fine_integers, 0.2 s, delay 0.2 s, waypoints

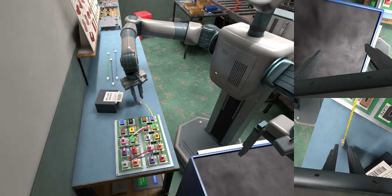R 533 -216 855, -14 -3 -99, 99 0 -14, 27. L 452 399 1063, 0 0 -100, 0 -100 0, 128. Base. Camera 805 403 1509, -33 -63 -70, -88 47 -1
53274,-21644,85542,-21549,-21666,1898,2688,45233,39927,106318,-31413,0,38,12800,0,0,0

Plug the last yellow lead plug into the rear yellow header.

52712,-20421,82954,-21767,-21650,2339,2688,45251,39934,106307,-31409,0,24,12800,8,12,5
